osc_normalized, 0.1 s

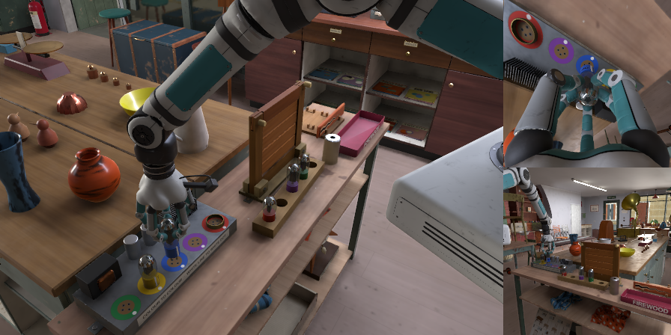R 510 446 149, 0 0 -100, 0 100 0, 30, tips 0 -21 145, 22 -6 146, 14 19 145, -14 20 146, -21 -7 145. Base. Camera -105 638 746, 68 -45 -58, -55 -83 0

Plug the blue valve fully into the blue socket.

[0.002, -0.001, -0.026, -0.002, 0.001, 0.007, 0.66, 0.000, 0.000, 0.000, 0.000, 0.000, 0.000, 0.000, 0.000, 0.000, 0.000, 0.000, 0.000, 0.000, 0.000, 0.000, 0.000, 0.000, 0.000]
